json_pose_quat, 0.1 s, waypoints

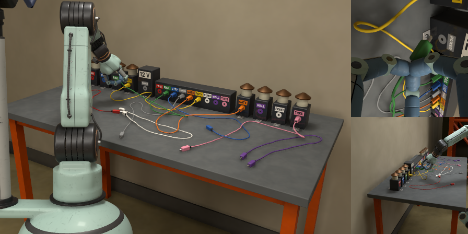R 572 -62 95, 42 -40 -82, 22 -83 52, 0, tips 0 -6 133, 7 3 130, -4 7 134. Base. Camera -1051 -278 582, 93 -1 -37, -1 -100 2
{"arm": {"position": [0.572, -0.062, 0.095], "rotation": [0.243, 0.938, 0.166, 0.182], "gripper": 0.000, "thumb": [0.000, -0.006, 0.133], "index": [0.007, 0.003, 0.130], "middle": [-0.004, 0.007, 0.134]}, "base": [0.000, 0.000, 0.000]}

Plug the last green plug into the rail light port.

{"arm": {"position": [0.662, 0.009, 0.050], "rotation": [0.163, 0.946, -0.024, 0.279], "gripper": 0.008, "thumb": [0.000, 0.010, 0.119], "index": [-0.009, -0.005, 0.115], "middle": [0.016, -0.009, 0.112]}}
